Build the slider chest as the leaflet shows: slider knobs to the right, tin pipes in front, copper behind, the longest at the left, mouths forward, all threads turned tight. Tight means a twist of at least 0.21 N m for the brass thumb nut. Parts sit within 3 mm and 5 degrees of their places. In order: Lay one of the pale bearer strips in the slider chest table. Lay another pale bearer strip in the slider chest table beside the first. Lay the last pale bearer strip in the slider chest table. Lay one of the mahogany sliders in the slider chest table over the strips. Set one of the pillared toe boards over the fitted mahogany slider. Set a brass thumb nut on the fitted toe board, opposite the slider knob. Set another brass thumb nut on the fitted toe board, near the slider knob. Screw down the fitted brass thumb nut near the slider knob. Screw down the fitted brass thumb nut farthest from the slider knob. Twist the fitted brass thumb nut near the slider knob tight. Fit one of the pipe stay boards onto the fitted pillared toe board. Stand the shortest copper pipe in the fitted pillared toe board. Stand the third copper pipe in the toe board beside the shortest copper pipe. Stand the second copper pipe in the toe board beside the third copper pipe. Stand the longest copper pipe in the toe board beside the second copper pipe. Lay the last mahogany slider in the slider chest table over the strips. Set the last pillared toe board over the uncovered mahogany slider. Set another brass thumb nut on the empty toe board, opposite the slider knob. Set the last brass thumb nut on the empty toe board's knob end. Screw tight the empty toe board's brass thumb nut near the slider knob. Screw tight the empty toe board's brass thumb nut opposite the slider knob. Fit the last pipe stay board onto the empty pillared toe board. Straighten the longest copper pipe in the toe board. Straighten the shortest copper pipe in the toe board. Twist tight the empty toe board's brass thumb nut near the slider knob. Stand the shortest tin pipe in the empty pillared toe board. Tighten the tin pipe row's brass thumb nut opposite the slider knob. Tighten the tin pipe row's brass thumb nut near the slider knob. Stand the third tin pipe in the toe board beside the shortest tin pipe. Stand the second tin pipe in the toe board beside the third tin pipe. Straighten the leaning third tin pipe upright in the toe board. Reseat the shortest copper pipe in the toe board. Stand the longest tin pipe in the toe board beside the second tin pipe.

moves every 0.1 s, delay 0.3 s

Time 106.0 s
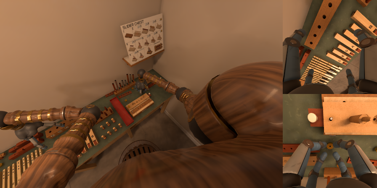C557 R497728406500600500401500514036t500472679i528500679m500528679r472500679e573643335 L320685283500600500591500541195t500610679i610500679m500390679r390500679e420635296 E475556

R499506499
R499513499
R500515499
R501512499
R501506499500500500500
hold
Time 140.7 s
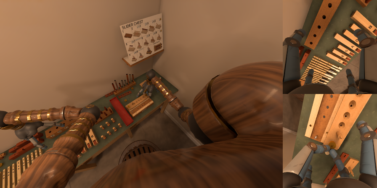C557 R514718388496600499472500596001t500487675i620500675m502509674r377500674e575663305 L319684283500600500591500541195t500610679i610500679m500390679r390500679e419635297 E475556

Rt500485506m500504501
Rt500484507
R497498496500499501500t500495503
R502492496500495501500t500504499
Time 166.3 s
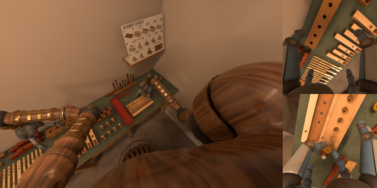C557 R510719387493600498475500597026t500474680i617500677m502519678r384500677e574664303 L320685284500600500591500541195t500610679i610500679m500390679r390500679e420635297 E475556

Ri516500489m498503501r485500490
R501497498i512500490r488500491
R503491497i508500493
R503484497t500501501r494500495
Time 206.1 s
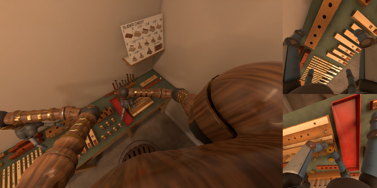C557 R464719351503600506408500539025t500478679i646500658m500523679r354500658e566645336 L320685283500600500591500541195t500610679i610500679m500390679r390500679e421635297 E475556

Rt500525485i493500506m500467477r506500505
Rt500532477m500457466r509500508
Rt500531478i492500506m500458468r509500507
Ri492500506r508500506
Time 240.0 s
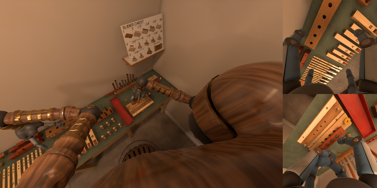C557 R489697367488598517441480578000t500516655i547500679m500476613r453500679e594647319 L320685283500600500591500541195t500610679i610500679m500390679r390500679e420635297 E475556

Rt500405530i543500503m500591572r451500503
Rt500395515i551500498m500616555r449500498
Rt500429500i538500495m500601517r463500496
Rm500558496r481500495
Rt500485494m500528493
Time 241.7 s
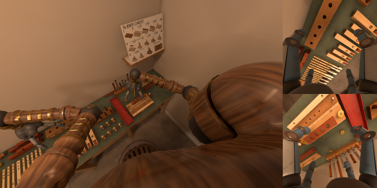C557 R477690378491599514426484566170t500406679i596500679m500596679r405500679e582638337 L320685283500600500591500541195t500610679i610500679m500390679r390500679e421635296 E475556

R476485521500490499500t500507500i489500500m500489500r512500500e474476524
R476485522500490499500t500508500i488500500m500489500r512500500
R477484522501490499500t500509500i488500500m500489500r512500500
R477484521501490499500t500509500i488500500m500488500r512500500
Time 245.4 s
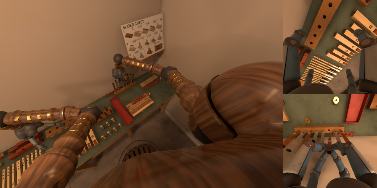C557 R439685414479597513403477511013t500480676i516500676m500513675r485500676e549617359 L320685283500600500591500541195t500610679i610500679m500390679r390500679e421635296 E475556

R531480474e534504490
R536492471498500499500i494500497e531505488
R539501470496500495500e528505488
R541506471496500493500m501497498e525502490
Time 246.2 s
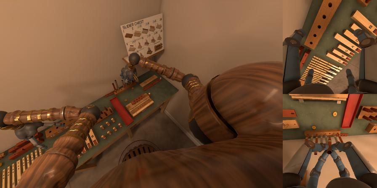C557 R463669396468593518406466510014t500480676i517500676m500514675r485500676e582624348 L320685283500600500591500541195t500610679i610500679m500390679r390500679e420635296 E475556

R544507471495501488500e518493494
R544506472495501488500e519491495
R534505478496501490500
R516503489
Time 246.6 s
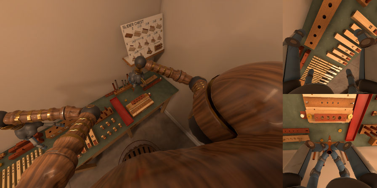C557 R483673384482598512403481512014t500480676i517500676m500514675r485500676e593624342 L320684283500600500591500541195t500610679i610500679m500390679r390500679e420635297 E475556

R504501497m500497499
R500500499
hold
R499503499499500498500
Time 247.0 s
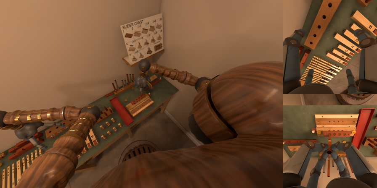C557 R496675375494599508401492514014t500480676i517500676m500514675r485500676e599622340 L319684283500600500591500541195t500610679i610500679m500390679r390500679e420635297 E475556

R498509500497500496500
R497515500497499497500i494501496
R498521500
R500523498
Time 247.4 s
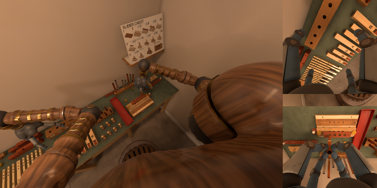C557 R497675375495600507401494514014t500480676i517500676m500514675r485500676e599622340 L320685283500600500591500541195t500610679i610500679m500390679r390500679e420635296 E475556

R501521498
R500517498500500500500i494500497
R500513499
R500509499
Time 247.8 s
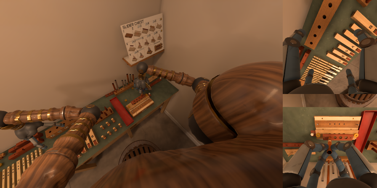C557 R496684375498600503401498513014t500480676i517500676m500514675r485500676e596624340 L320685283500600500591500541195t500610679i610500679m500390679r390500679e420635296 E475556

R500504499
R500501499
R500501499
hold
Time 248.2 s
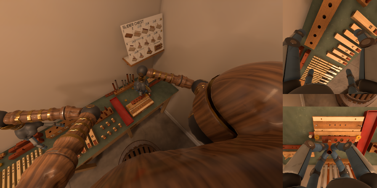C557 R496691375498600503401498513014t500480676i517500676m500514675r485500676e596627338 L320685283500600500591500541195t500610679i610500679m500390679r390500679e420635297 E475556

hold
Rt500501499r505500497
Rt501500500i496500498m500499499r503500498
R500498499m500500499
R500490499
R500480499m501499500
R500474499m501498500r504500498e499488509
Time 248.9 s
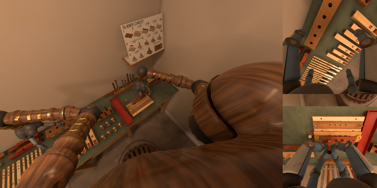C557 R496691375498600503401498513014t500480676i517500676m500514675r485500676e596627338 L320685283500600500591500541195t500610679i610500679m500390679r390500679e420635297 E475556

R500474498t500502499i495500497m501497499r505500497e498487510
R500483498i495500498m500498499
R500494498t500501499i496500498r504500498
Rm500499499
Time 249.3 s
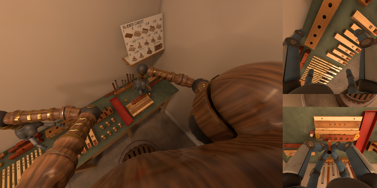C557 R496686375498600503401498513015t500480676i517500676m500515675r484500676e596624340 L320685283500600500591500541195t500610679i610500679m500390679r390500679e420635296 E475556

Rr503500499
Rt500497499i502500500m500502500r498500500
hold
Rt500497500i502500500m500502500r498500500
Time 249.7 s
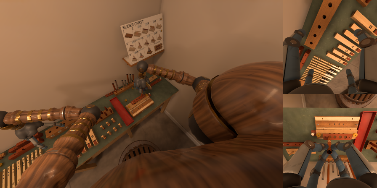C557 R496680375498600503401498513015t500480676i517500676m500514675r485500676e596623341 L320685283500600500591500541195t500610679i610500679m500390679r390500679e420635296 E475556

Rt500497500i502500500m500502500r498500500
Rt500496500i502500500m500502500r498500500
Rt500496500i504500501m500502500r497500500
Rt500495501i505500503m500502500r496500502
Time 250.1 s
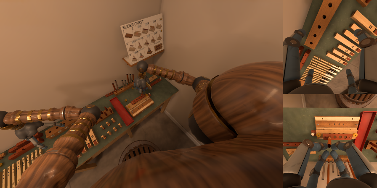C557 R496681375498600503401498513019t500477675i519500676m500516675r483500676e596623341 L320685283500600500591500541195t500610679i610500679m500390679r390500679e420635296 E475556

Rt500494501i504500502m500502500r495500502
Rt500494501m500502500r496500502
Rt500494502i501500501m500502500r497500502
Rt500493502m500502500
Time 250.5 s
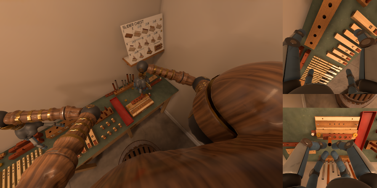C557 R496681375498600503401498513026t500472675i522500677m500518675r480500676e596623341 L320685283500600500591500541195t500610679i610500679m500390679r390500679e420635296 E475556

Rt500493502m500502500
Rt500494501m500502500
Rt500494501m500502500
Rt500494500m500502500
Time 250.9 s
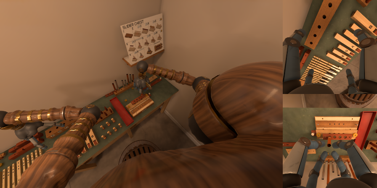C557 R496681375498600503401498513036t500465677i525500679m500520675r476500679e596623341 L320685283500600500591500541195t500610679i610500679m500390679r390500679e420635296 E475556

Rt500494500m500502500
R499499504500500502500t500496500m500511502
R496498521501500509500m500511502
R495498537502500515500m500511502
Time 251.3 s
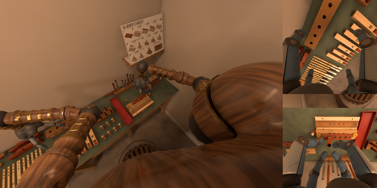C557 R496681375498600503401498513046t500457679i525500679m500522675r475500679e596623341 L320685283500600500591500541195t500610679i610500679m500390679r390500679e420635296 E475556

R495502545502500518500m500512502
R495506547502500520500m500512502
R496508548503500520500m500512501e502515486
R495508549503500520500m500508501e497514489
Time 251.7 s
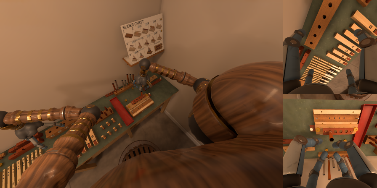C557 R495680384486599504402486513060t500453679i525500679m500533677r475500679e599624338 L320685283500600500591500541195t500610679i610500679m500390679r390500679e420635297 E475556

R495509549503501520500e492515492
R495509548503501520500
R496508548503500520500
R495508546503500520500
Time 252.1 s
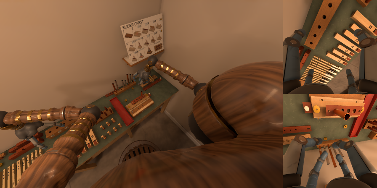C557 R492683402462592506408462512072t500453679i525500679m500544679r475500679e599630333 L320685283500600500591500541195t500610679i610500679m500390679r390500679e420635296 E475556

R494509541503501519500
R491509534503502518500
R486511522503501514500
R482513512502501510500e477505506
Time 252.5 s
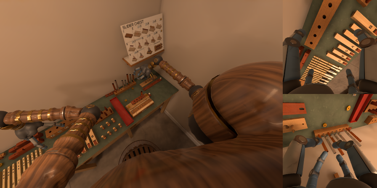C557 R489687427434575508426434510075t500453679i525500679m500547679r475500679e592636333 L320685283500600500591500541195t500610679i610500679m500390679r390500679e420635296 E475556

R479513505
R480512502501501502500
R482511501
R486509501
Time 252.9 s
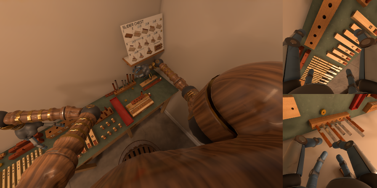C557 R483692438420559510442419509075t500453679i525500679m500547679r475500679e581639335 L320685283500600500591500541195t500610679i610500679m500390679r390500679e420635296 E475556

R491504499
hold
hold
hold
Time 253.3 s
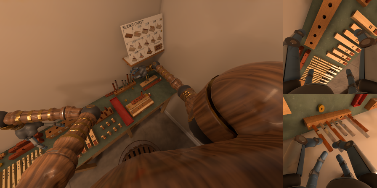C557 R476697439419557511443418508075t500453679i525500679m500547679r475500679e575640337 L320685283500600500591500541195t500610679i610500679m500390679r390500679e420635296 E475556

R500499499i492500500r508500500
hold
Ri492500500r508500500
Ri495500499r505500499
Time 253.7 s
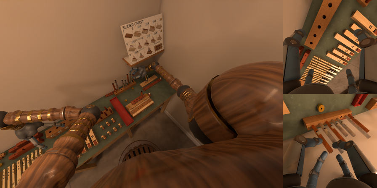C557 R475698439419558511443418508075t500453679i525500679m500547679r475500679e575640337 L320685283500600500591500541195t500610679i610500679m500390679r390500679e420635296 E475556

hold
Ri495500499r505500499
Ri493500498r507500498
Ri491500497r509500497
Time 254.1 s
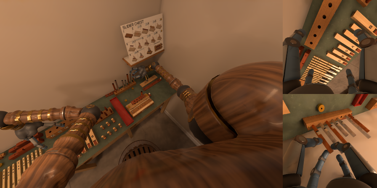C557 R475698439419558511443418508075t500453679i517500680m500547679r483500680e575640337 L320685283500600500591500541195t500610679i610500679m500390679r390500679e420635296 E475556

Ri490499496r510500496
Ri489499495r511500495
Ri488499493r511500493
hold
R500497498
R501486497501500500500
R502474495
R508470485502500501500e519501491
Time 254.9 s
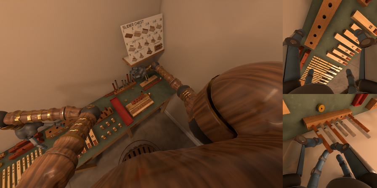C557 R475698439419558511443418509075t500453679i515500680m500547679r484500680e575640337 L320685283500600500591500541195t500610679i610500679m500390679r390500679e420635296 E475556

R513474476503500502500e523508483
R510484482
R503494492
hold
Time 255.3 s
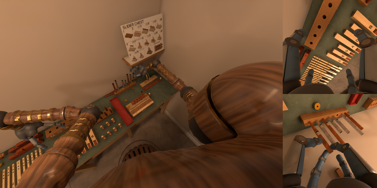C557 R477688435419557513444418507075t500453679i515499679m500547679r484500680e581641334 L320685283500600500591500541195t500610679i610500679m500390679r390500679e420635296 E475556

hold
R499499499500499501500
R500498499
Re501494506
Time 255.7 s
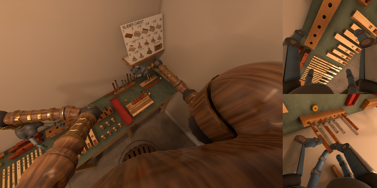C557 R478685433418556514444417506075t500453679i515499679m500547679r484500680e584643330 L319685283500600500591500541195t500610679i610500679m500390679r390500679e420635297 E475556

Re508487509
Re512482512
Re512480513
Re511480513
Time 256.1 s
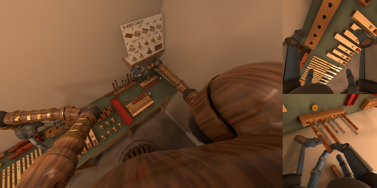C557 R478685432418555513445417506075t500453679i515499679m500547679r484500680e585642330 L320685283500600500591500541195t500610679i610500679m500390679r390500679e420635296 E475556

Re509479513
Re508479513
Re506481512
hold
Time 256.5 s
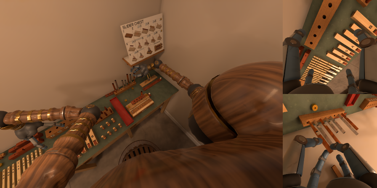C557 R478685433418555513445417506075t500453679i515499679m500547679r484500680e591634335 L320685283500600500591500541195t500610679i610500679m500390679r390500679e420635296 E475556

hold
hold
R505492478
R511485458e532500477
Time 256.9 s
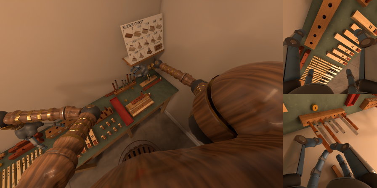C557 R478685433418555513445417506075t500453679i515499679m500547679r484500680e595627338 L320685283500600500591500541195t500610679i610500679m500390679r390500679e420635296 E475556

R513483448e537497474
R510485446e533496475
R508487446499499499500
R506487447498499499500
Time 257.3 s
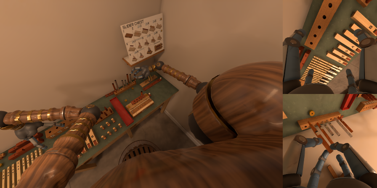C557 R481682424418555513445417506075t500453679i515499679m500547679r484500680e603627332 L320685283500600500591500541195t500610679i610500679m500390679r390500679e420635296 E475556

R504484448498499499500e524492479
R503482449498499499500e523489482
R504481450498499500500e521490481
R506482452e520493478
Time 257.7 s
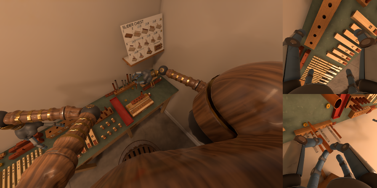C557 R484676399418556513444417507075t500453679i515499679m500547679r484500680e617625320 L319685283500600500591500541195t500610679i610500679m500390679r390500679e420635297 E475556

R514489456e520494473
R520498462500499499500
R515500477
R505500491
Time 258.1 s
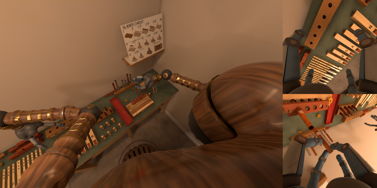C557 R487669378418557512444418508075t500453679i515499679m500547679r484500680e628621310 L319685283500600500591500541195t500610679i610500679m500390679r390500679e420635297 E475556

R499500498
hold
R499499499500499500500
hold
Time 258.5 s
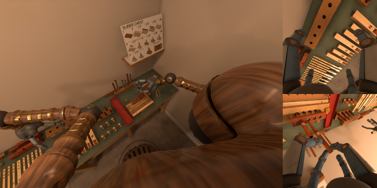C557 R492669371419557512443418508075t500453679i515499679m500547679r484500680e633620301 L319685284500600500591500541195t500610679i610500679m500390679r390500679e420635297 E475556

R501502498499500500500
R502509498498502501500
R501516499498502502500
R500521499
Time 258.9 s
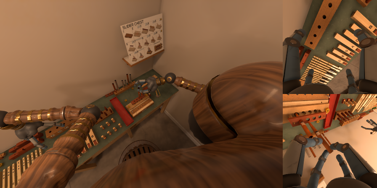C557 R492669370419557511443418508075t500453679i515499679m500547679r484500680e633619301 L319685284500600500591500541195t500610679i610500679m500390679r390500679e420635297 E475556

R500523498
R500522499
R500518499
R499513499
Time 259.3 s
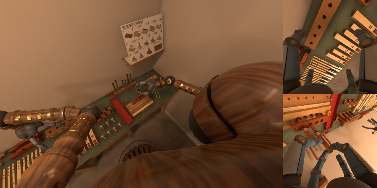C557 R492676370418556511445417511075t500453679i515499679m500547679r484500680e632624299 L319685284500600500591500541195t500610679i610500679m500390679r390500679e420635297 E475556

R500509499
R500504498
R500501498
R499501498
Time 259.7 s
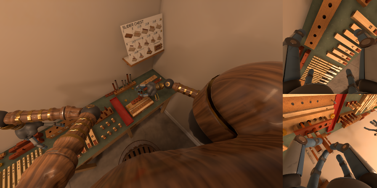C557 R492685371418556511445417511075t500453679i515499679m500547679r484500680e630628297 L319685284500600500591500541195t500610679i610500679m500390679r390500679e420635297 E475556

hold
hold
hold
Ri508500501r492500501
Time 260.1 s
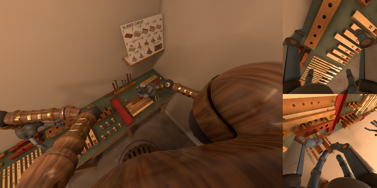C557 R492686370418556511445417511075t500453679i515500679m500547679r484501680e629628297 L319685284500600500591500541195t500610679i610500679m500390679r390500679e420635297 E475556

hold
Ri508500500r492500500
Ri508500500r492500500
Ri504500499r497499499
Ri502500500r499499500
R500499499r501499500
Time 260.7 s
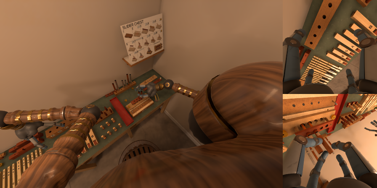C557 R492686370418556511445417511075t500453679i522500680m500547679r477501680e629628297 L319685284500600500591500541195t500610679i610500679m500390679r390500679e420635297 E475556

hold
hold
hold
hold
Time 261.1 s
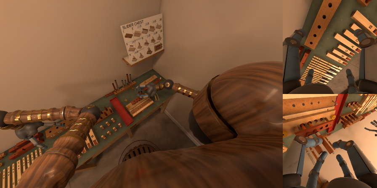C557 R492686370418556511445417511075t500453679i525500679m500547679r474500679e629628297 L319685284500600500591500541195t500610679i610500679m500390679r390500679e420635297 E475556

R499488498t500501500i497500499m500498500r503500499
R500477498500500498500t500507500m500492500e506485511
R502474498499500492500t500512500m500488500e509473523
R503476498498501487500t500512500i499500500m500487500r501500500e506467532
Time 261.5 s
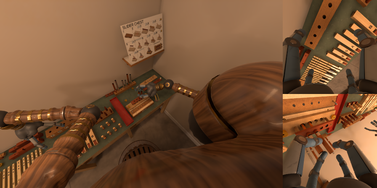C557 R492686370418556511445417511075t500453679i525500679m500547679r475500679e629628297 L319685284500600500591500541195t500610679i610500679m500390679r390500679e420635297 E475556

R498478500498501484500t500512500m500487500e498466542
R489479504499500482500t500512500m500487499e485472551
R474481511499500483500t500506500i499500500m500495499r501500500e465496554
R462485517500500484500t500507496i488500494m500488494r512500494e447519552
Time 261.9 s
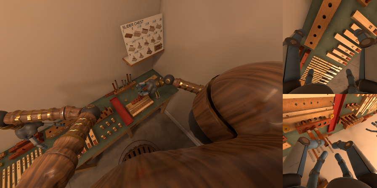C557 R493676370425565511436424513054t500463679i523500679m500537679r477500679e633618305 L319685284500600500591500541195t500610679i610500679m500390679r390500679e420635297 E475556

R456490519500500485500t500502500i501500500m500498500r500501500e436529548
R454493518500500487500t500504499i495500498m500495499r505500498e431528542
R454498516500500489500t500511495i486500492m500485493r514500492e434513542
R455501516501500489500t500499501i504500502m500502502r496500502
